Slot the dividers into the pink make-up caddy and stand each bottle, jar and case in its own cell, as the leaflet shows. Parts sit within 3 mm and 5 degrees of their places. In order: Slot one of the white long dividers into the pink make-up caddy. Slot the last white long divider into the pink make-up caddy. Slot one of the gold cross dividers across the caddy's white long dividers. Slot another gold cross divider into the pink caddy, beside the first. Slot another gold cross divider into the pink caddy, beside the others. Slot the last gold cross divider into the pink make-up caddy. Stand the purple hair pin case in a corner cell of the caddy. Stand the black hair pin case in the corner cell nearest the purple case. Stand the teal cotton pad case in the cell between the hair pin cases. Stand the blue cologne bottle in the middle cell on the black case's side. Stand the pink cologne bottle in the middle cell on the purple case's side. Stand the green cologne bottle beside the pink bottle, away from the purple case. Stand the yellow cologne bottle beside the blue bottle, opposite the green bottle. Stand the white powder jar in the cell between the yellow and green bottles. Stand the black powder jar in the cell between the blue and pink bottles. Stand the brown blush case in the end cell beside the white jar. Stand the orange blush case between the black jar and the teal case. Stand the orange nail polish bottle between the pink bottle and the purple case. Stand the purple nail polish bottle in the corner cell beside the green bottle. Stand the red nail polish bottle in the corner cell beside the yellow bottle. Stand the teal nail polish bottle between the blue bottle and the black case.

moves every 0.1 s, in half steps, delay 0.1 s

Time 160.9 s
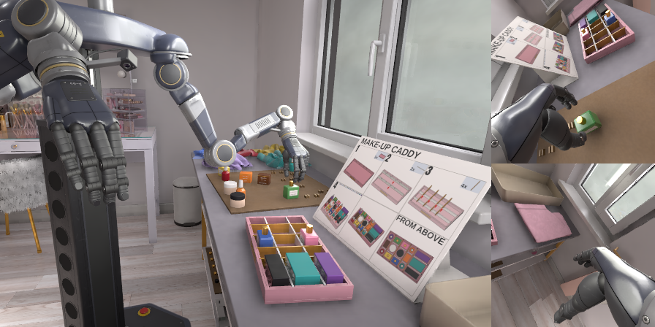C514 R451534353500600500568500427096t515488623i521606624m504606625r487607622l472604602e367522352 L544580524500600500459500591052t515487624i524420625m506420626r490460566l478461559e479557513

L500532500t500492500i499504500m500504499r500500499
L498534501500498500500t500498500i500501500m500501500r500499500
L498530501r500500501
L498522501500500500500r500500501
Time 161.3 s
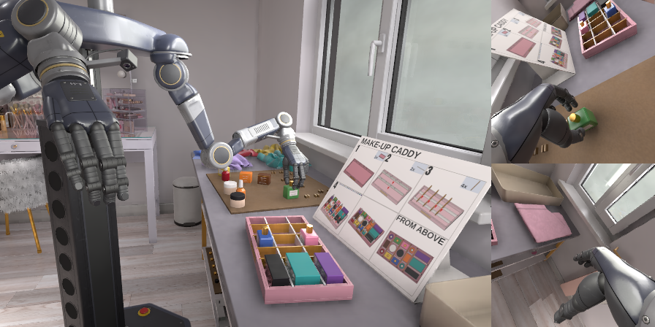C514 R451534353500600500568500427096t515488623i521606624m504606625r487607622l472604602e367522352 L544587524500600500457500590042t515481624i524424625m506424625r490460566l478461559e476559512

L498514501
hold
hold
hold
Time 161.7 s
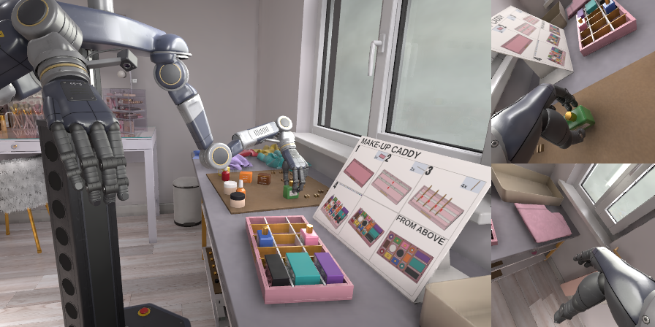C514 R451534353500600500568500427096t515488623i521606624m504606625r487607622l472604602e367522352 L544589524500600500457500590044t515482624i524424625m506424626r490460566l478461559e475560512

Lt500495500i500505500m500506500
hold
Lt500495500i500505500m500506500
Lt500496500i500505500m500504500
Lt500499500i500501500m500501500
